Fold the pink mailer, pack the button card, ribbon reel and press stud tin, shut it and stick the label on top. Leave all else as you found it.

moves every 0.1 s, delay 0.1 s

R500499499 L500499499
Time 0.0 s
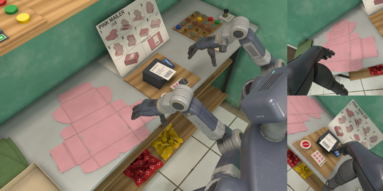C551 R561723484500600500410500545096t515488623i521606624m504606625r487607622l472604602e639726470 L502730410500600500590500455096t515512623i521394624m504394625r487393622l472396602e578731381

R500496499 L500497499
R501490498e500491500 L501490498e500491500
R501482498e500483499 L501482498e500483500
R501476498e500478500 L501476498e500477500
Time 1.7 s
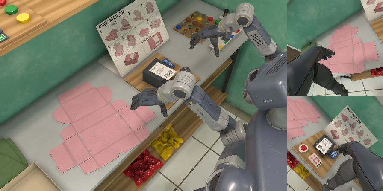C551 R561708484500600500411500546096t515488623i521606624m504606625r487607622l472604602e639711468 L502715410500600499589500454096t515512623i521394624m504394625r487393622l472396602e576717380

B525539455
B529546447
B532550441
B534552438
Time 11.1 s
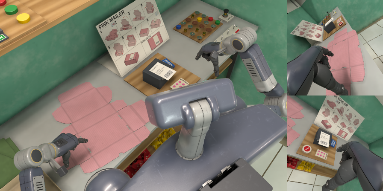C551 R560708460500600500441500581072t515488623i516605624m506544574r490540566l479539560e623711411 L430747380510598516445519419072t515512623i515395624m506456574r490460566l479461560e420733284

hold
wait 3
L501499498
hold
hold
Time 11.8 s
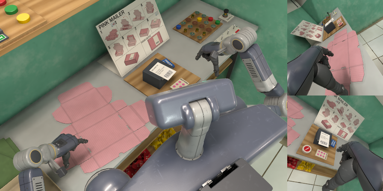C551 R560708460500600500441500581072t515488623i516605624m506544574r490540566l479539560e623711411 L430747380511598516445519419072t515512623i515395624m506456574r490460566l479461560e420733284

L500500499
hold
Rt500502500i500499500 Lt500498500i500504501
R485501493500495500500t500510501i500491501 L500501499t500490501i500516501
R464502486500487500500t500513501i500488501 L501502499t500487501i500517497
R453503483500483500500t500513499i499484496e486496524 L500503499t500487499i500514493
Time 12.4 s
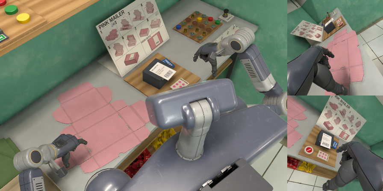C551 R556708459500600500437500578062t515494624i516599625m506544574r490540566l479539560e622711413 L430747379511598516445519419060t515506624i515406625m506456574r490460566l479461560e420733283

R451503482500483500500t500512493i500486489e484494526 L500504499t500488493i501513483
R451503481500483500500t500513485i500486483e481495528 L500504499t500487485i501511486
R451503481500483500500t500511485i501490487e478493529 L500503499t500489485i500503493
R452503481500483501500t500505491i500497493 L500503499t500494491i500502498
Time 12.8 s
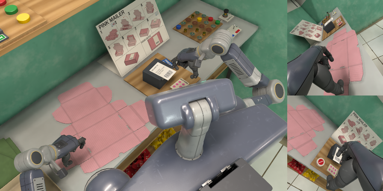C551 R534710451501600500418501558034t515512614i515579611m506544574r490540566l479539560e615709424 L430749380511598516445519419033t516488614i516423609m506456574r490460566l479461560e421734283

R452503481500483501500t500504496i500501500 L501503499t500495495
R452503482500483500500t501506498i501496499m500500499r500501499l500501499 L501503499t500498500m500500499l500499499
R452503482500483500500t501503498i501498500m500499500r500501500 L500503499t500501499m500501500
R452504482500483501500t500502500i500497499m500500499l500500499e464493523 L500504500t500499499m500501500
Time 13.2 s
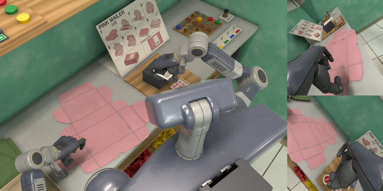C551 R512712443501600500406501534026t516518607i516575608m506544574r490540566l479539559e601706437 L430750379511598516445519419028t516483608i516424608m506456574r490460566l479461560e422735283

R453506482500483501500t500500499i499501500m500500501r500500501l501500500 L501504500m500500501
R455512483500484501500 L501503499
R457520484500485501500 L501503499
R460528485500486501500 L501503499
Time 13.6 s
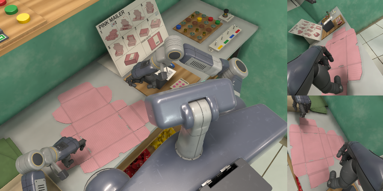C551 R491716435501600500400501509025t516519606i516575607m506543574r490540566l479539559e584704447 L430752380511598516445519419026t516482607i516424608m506457575r490460566l479461559e423735283

R464533486500487501500e472515503 L501503499
R466535487500488501500e475515501 L501503499
R466535488501488501500 L501503499
R466535487501488501500 L500503499
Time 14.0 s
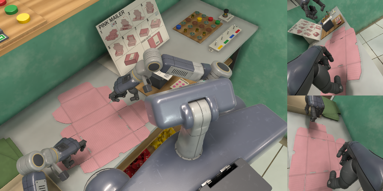C551 R474731429501600500401501489025t516519606i516576608m506544575r490540566l479539559e570710449 L430754380511598516445519419026t516482607i516424608m506456575r490460566l479461559e424736283

R466535487500488501500 L500503500
R466536488500488501500 L501503500
R466536488500488501500e469512494 L501503499
R466535487500488500500e468509493 L501503499
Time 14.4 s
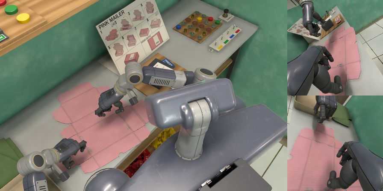C551 R458747424501600500405501470025t516519606i516576608m506544575r490540566l479539559e556718447 L430755380511598516445519419026t516482607i516424608m506456575r490460566l479461559e424737283

R467534487500488501500e467510491 L501503499
R477524491500491501500 L501502500
R492509497
hold
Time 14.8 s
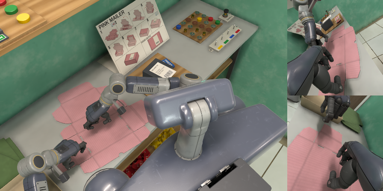C551 R446760419501600500410501456025t516519606i516576608m506544575r490540566l479539559e543721444 L430757380511598516445519419026t516482607i516424608m506456575r490460566l479461559e425738283

hold
hold
L501500499
hold
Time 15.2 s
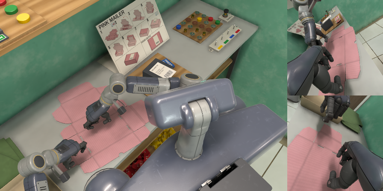C551 R446759419500600500410500456025t516519606i516576608m506544575r490540566l479539559e543721444 L430757380511598516445519419026t516482607i516424608m506456575r490460566l479461559e425738283

hold
hold
R500514500 L502518501
R499530500 L502538503e514513500
R498537500 L502544504e516514500
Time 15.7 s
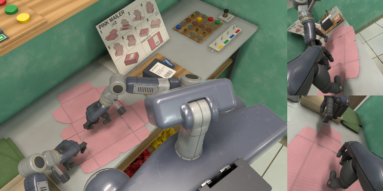C551 R446762419500600500410500456025t516519606i516576608m506544575r490540566l479539559e543723443 L430760380511598516445519419026t516482607i516424608m506456575r490460566l479461559e427740283

R497535500 L502541503e515514501
R499529500 L502525501
R502522501
R506519501
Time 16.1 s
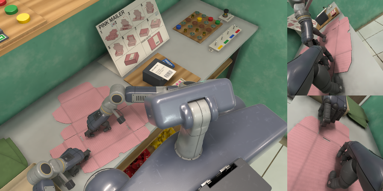C551 R444777419501600500410500456025t516519606i516576608m506544575r490540566l479539559e543730439 L430777381511598516445519419026t516482607i516424608m506456575r490460566l479461559e433745283

R509520502i500500501
R509521502t501498501 L500500501
Rt501499501m500500499r500500499
R507521502t501501501i500495501m500500497r500500498l500500499
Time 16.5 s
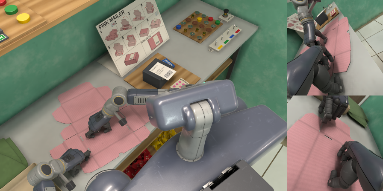C551 R445779420498600500410498457024t515522605i516578606m506544575r490540566l479539559e545731438 L431776380511598516445519419026t516482607i516424608m506456575r490460566l479461559e433745283

Rt502504500i501493500r500500497l500500497
Ri501492500m500500497r500500497
Rt501501501i500495501m500500497r500500497l501500497
Rt501498502i500498502m500500497r500500497 L499500502
